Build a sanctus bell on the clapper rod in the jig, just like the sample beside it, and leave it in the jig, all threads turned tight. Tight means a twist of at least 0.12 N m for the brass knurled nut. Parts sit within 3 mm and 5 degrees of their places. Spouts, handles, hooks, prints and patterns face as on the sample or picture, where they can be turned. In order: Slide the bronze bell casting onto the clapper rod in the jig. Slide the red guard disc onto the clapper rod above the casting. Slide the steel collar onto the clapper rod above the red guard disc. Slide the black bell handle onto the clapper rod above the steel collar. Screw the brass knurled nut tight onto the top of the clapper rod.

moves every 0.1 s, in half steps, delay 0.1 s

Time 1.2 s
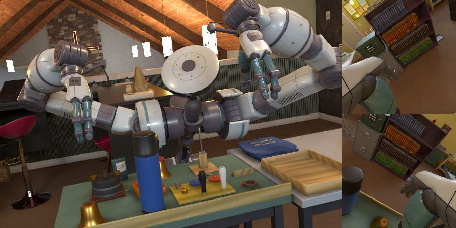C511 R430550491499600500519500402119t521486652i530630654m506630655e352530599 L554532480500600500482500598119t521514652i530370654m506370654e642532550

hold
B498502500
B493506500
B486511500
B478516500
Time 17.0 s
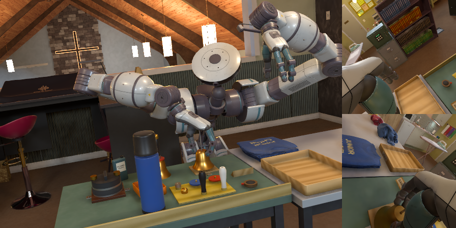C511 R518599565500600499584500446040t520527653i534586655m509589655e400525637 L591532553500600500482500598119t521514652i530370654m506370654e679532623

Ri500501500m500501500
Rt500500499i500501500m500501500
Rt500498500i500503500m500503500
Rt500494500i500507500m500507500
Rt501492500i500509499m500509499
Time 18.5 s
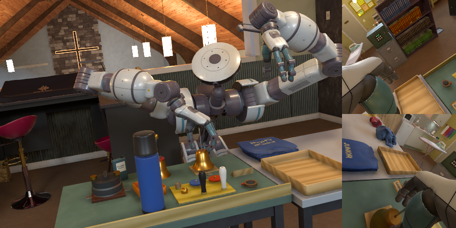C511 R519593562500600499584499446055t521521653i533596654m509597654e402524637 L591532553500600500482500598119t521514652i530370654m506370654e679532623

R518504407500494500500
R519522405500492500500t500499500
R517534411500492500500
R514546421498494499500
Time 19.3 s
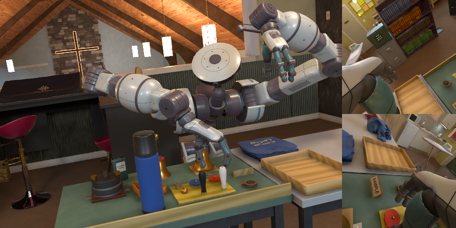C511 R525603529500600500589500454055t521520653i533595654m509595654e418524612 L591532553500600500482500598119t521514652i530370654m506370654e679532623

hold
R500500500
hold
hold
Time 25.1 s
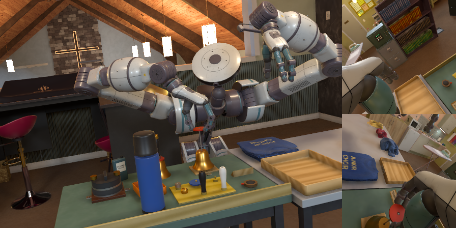C511 R518576564500600500589500454041t522527653i534588654m509589655e400525639 L591532553500600500482500598119t521514652i530370654m506370654e679532623

R500558500
R500562500
R502560501
R502556501
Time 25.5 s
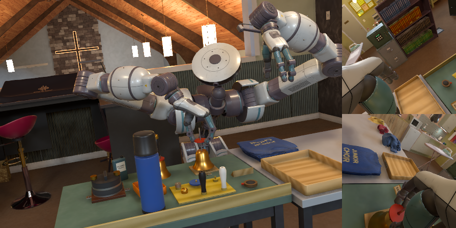C511 R518588564500600500589500454041t522527653i534588654m509589655e399528637 L591532553500600500482500598119t521514652i530370654m506370654e679532623

R500542500
R500528500t501507499i500496500m500495499
R500514500t500502500i500499500m500498500
Rt500499500i500501500m500501500
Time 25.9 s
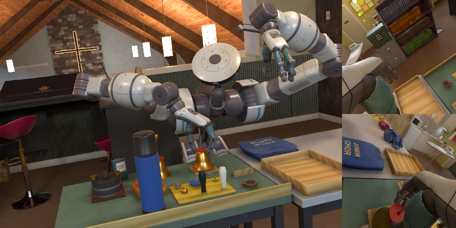C511 R518596564500600500589500454042t522527653i534588655m509589655e399531635 L591532553500600500482500598119t521514652i530370654m506370654e679532623

hold
Ri500501500m500501500
Rt500499500i500501500m500501500
Rt500497500i500504500m500504500
Rt500494500i500506500m500506500
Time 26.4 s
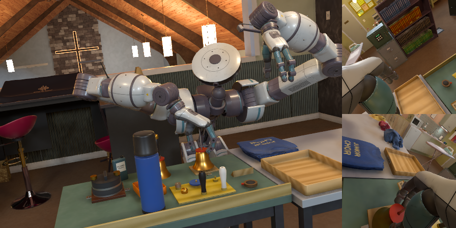C511 R518597564500600500589499454045t522525653i534590655m509591655e399531635 L591532553500600500482500598119t521514652i530370654m506370654e679532623

Rt500495500
Rt500498500i500502500m500502500
hold
hold
R499482497t500505500i500497500m500496500
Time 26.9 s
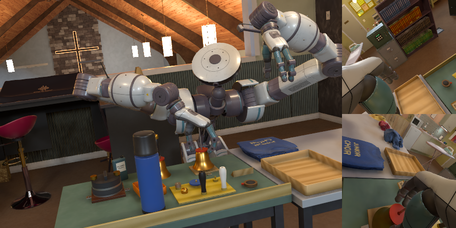C511 R518597564500600500589499454055t522520653i534595655m509596655e399531635 L591532553500600500482500598119t521514652i530370654m506370654e679532623

R494466492500498500500t500508500i500493500m500493500
R479466466500492500500t500511500i500490500m500490500
R462480440500486500500t500511500i500489500m500489500
R452494420502482501500t500501500i500499500m500498500
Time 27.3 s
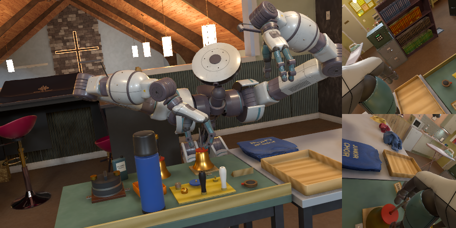C511 R515591559500600499591499458038t522529653i534587655m509588655e399531635 L591532553500600500482500598119t521514652i530370654m506370654e679532622

R449506415502480501500t500504499i499498500m500497499
R450512413500478500500t499500500i500497500m500497500
R449514415499476502500t500499500i500499500m500499500
R449520415499476502500t500503499i500498499m500498499
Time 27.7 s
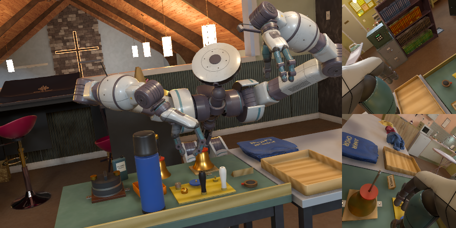C511 R504592541501600500596499472029t521533653i534583655m509583655e400536628 L591532553500600500482500598119t521514652i530370654m506370654e679532622

R450524417500478500500t500501500i500498500m500498500
R452530420500482500500i500499500m500499500
R457532430497484501500t500503500i500499500m500498500
R471534453497488501500t501508498i499496499m500496498
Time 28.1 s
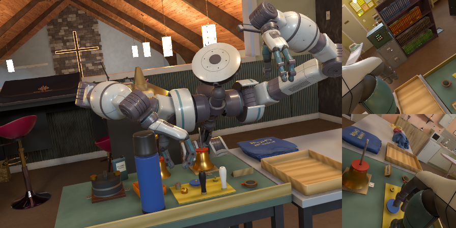C511 R493597524501600501599499488027t522534653i534582654m509582654e405539618 L591532553500600500482500598119t521514652i530370654m506370654e679532623

R486530477t500499500i500501500m500501500
R494518492t500501500i500499500m500499500
R498506499499500502500t499496501i500501500m500502501
Rt500501500m500499500
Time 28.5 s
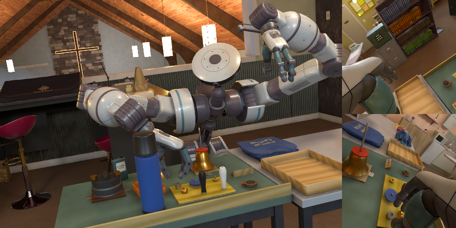C511 R490603519501600500600499492024t522536652i533581654m509580654e407541614 L591532553500600500482500598119t521514652i530370654m506370654e679532623

R502500501t500505499i500498499m500498499
Rt500499501i500501501m500501501
Rm500501501
R501506503i500501501
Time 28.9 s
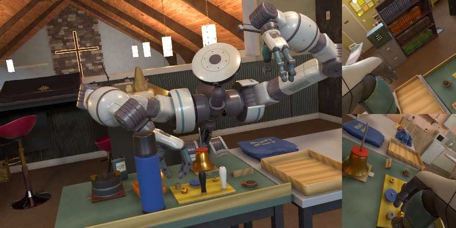C511 R490603519500600500600500492023t522537653i533580654m509580654e407541613 L591532553500600500482500598119t521514652i530370654m506370654e679532623

R503516503t500499500
R505526504
R507530504
R507530504
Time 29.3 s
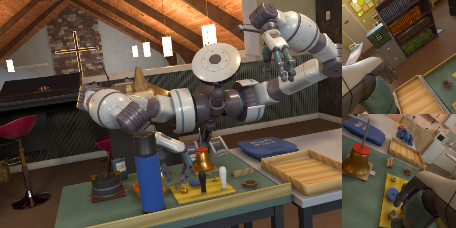C511 R491607520500600500600500492025t521535653i533581655m509581655e407542613 L591532553500600500482500598119t521514652i530370654m506370654e679532623

R503526503
R500516500
R500506500
hold
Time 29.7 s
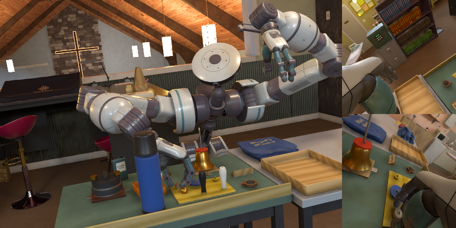C511 R492611521500600500600500492025t521535653i533581655m509581655e407543613 L591532553500600500482500598119t521514652i530370654m506370654e679532623

Rt500502500i500498500m500498500
R500500500t500505500i500494500m500495500
Rm500495500
Rt500505500i500494500m500494500
Rt500504500i500494500m500494500
